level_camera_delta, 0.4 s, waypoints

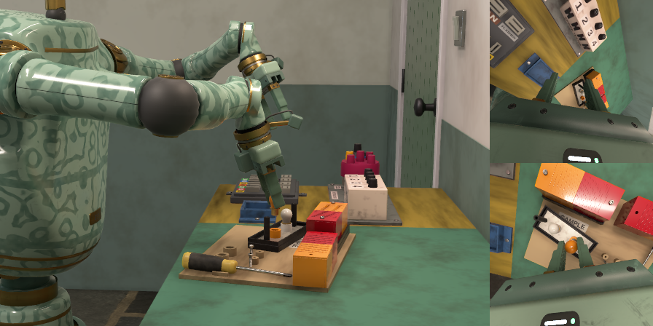R 58 318 1393, 31 94 11, 35 -1 -94, 22. L 76 196 1674, 41 87 -27, 48 -46 -75, 50. Base. Camera 414, 0 17 98, 100 0 0

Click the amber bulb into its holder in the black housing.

R500511499500499500490 L500500500 B500500500
